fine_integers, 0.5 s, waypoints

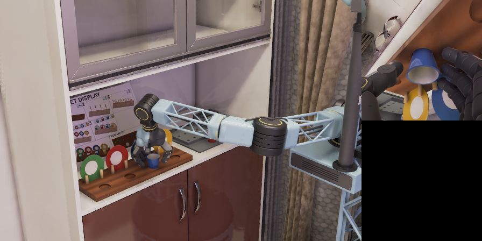R 549 637 62, 26 -25 -93, 73 68 2, 65, tips 0 -45 176, 30 42 178, 0 44 178, -30 43 178. Camera -949 1700 970, 72 -58 -37, -63 -77 -1
54873,63651,6217,11249,25589,-1776,6508,0,-4461,17579,3034,4222,17837,0,4377,17812,-3034,4279,17812

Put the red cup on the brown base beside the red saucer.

54817,63511,9973,11209,25507,-1803,6513,0,-4489,17583,3034,4183,17841,0,4331,17836,-3034,4310,17801
